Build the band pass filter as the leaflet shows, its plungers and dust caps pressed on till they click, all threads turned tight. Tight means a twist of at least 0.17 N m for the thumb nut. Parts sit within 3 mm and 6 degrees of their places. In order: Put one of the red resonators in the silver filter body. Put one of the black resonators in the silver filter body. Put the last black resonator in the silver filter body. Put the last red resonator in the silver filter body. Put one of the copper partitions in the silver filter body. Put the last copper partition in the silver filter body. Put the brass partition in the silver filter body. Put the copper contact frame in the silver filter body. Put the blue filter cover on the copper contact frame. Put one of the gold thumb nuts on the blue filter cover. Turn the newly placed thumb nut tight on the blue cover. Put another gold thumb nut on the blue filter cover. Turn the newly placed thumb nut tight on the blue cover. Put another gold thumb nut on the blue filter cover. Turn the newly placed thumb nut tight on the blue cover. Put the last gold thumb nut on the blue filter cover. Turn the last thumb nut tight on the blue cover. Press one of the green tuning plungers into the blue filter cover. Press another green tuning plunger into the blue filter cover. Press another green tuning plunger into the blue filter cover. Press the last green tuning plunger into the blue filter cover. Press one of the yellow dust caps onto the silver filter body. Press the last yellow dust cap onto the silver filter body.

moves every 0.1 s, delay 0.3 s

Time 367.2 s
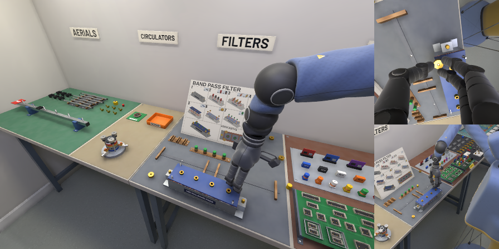C535 R544621339496600498432496427010t500484674i515520678m485513676e644501305

R498504497i500499499m500516505
R498502498500500499500m500501500
Ri500500499m500496498
Ri500501500m500495498
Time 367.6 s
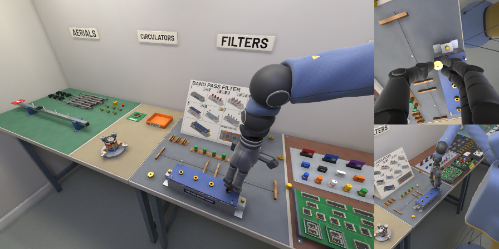C535 R543622339500600501432501427016t500484674i515519678m485525681e640500308

hold
hold
R497502499498501501500
R497503500496501502500t500497502i500501501m500498500
